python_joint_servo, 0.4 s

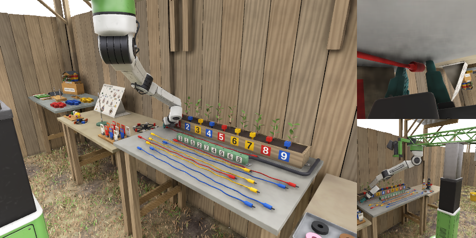R joints -47 65 112 43 -25 -57 73, 893 380 19, 29 73 -62, -93 37 0, 28. Torso joints 571. Base. Camera -93 -712 538, 68 67 -30, 70 -72 -2
arm.servo_j([-0.814, 1.140, 1.953, 0.750, -0.430, -0.987, 1.271])
arm.gripper.move(0.028)
torso.move(0.571)
base.move(0.000, 0.000, 0.000)

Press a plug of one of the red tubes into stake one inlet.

arm.servo_j([-0.819, 1.140, 1.953, 0.754, -0.427, -0.982, 1.266])
arm.gripper.move(0.002)
